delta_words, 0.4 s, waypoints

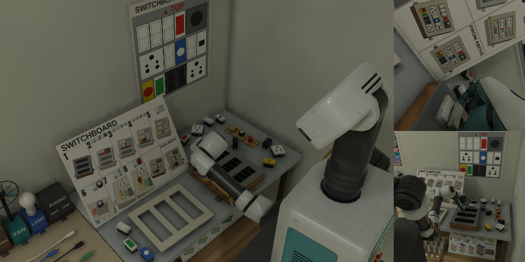R 39 983 1058, 33 89 31, -68 0 74, 25, tips 14 19 124, 15 73 125, 6 45 62, -10 43 56, -22 42 51. Base. Camera 1051, 0 63 78, 100 0 0

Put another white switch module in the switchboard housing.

R away 1 tipaway 0 open 1t500498500i500502500m500500500r500500500l500500500 B500500500
